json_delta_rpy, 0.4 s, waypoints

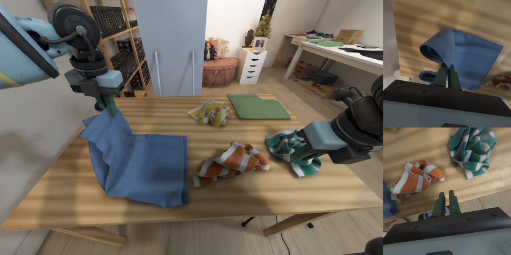R 389 -309 440, 25 -3 -97, -13 -99 0, 11. L 573 211 483, 1 9 -100, -6 -99 -9, 7. Base. Head -6 43. Camera 226 -8 716, 73 -7 -68, -10 -100 0

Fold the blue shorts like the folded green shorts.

{"right": {"position": {"x": 0.5, "y": -0.8, "z": -0.2}}, "left": {"position": {"x": -4.9, "y": -49.8, "z": -20.0}, "rotation": {"roll": 6.6, "pitch": -0.2, "yaw": 0.0}, "grip": 0.05}, "base": {"forward": -0.1, "left": 0.2, "turn_left": 0.0}}
